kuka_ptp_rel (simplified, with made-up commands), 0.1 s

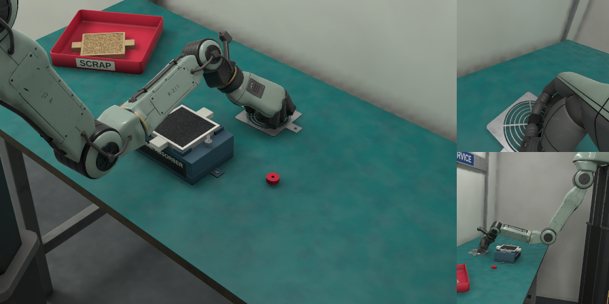R joints 24 21 80 -31 -70 85, 651 -349 2, 41 -6 -91, -14 -99 0, 6, tips 22 37 128, 25 73 130, 8 52 85, -13 48 76. Torso joints 695. Base. Camera -693 -530 992, 76 16 -63, 21 -98 1

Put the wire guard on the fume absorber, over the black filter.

PTP_REL {A1 -0.02, A2 -0.18, A3 1.23, A4 0.18, A5 -0.90, A6 -0.54}
GRIP(0.0)
SET_thumb({thumb_x 0.1, thumb_y 1.1, thumb_z -0.7})
